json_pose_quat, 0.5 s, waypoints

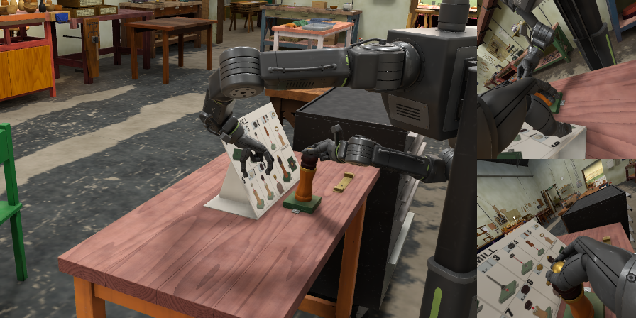R 400 103 177, 76 52 -38, 57 -82 0, 2, tips 16 27 102, 15 43 102, 5 40 52, -8 36 47, -18 35 43. L 384 300 152, -10 -8 -99, 38 92 -11, 50, tips 12 -8 105, 20 -70 105, 5 -71 105, -8 -34 56, -18 -33 51. Base. Camera -707 1139 690, 77 -54 -34, -57 -82 4
{"right": {"position": [0.400, 0.103, 0.177], "rotation": [0.165, -0.793, -0.246, -0.532], "gripper": 0.002, "thumb": [0.016, 0.027, 0.102], "index": [0.015, 0.043, 0.102], "middle": [0.005, 0.040, 0.052], "ring": [-0.008, 0.036, 0.047], "little": [-0.018, 0.035, 0.043]}, "left": {"position": [0.384, 0.300, 0.152], "rotation": [0.039, -0.197, -0.978, 0.050], "gripper": 0.050, "thumb": [0.012, -0.008, 0.105], "index": [0.020, -0.070, 0.105], "middle": [0.005, -0.071, 0.105], "ring": [-0.008, -0.034, 0.056], "little": [-0.018, -0.033, 0.051]}, "base": [0.000, 0.000, 0.000]}

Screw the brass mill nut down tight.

{"right": {"position": [0.400, 0.102, 0.176], "rotation": [0.165, -0.793, -0.245, -0.533], "gripper": 0.021, "thumb": [0.012, 0.016, 0.104], "index": [0.012, 0.062, 0.105], "middle": [0.005, 0.037, 0.060], "ring": [-0.008, 0.034, 0.054], "little": [-0.018, 0.033, 0.048]}, "left": {"thumb": [0.013, -0.008, 0.105], "index": [0.020, -0.070, 0.106], "ring": [-0.008, -0.033, 0.055]}}
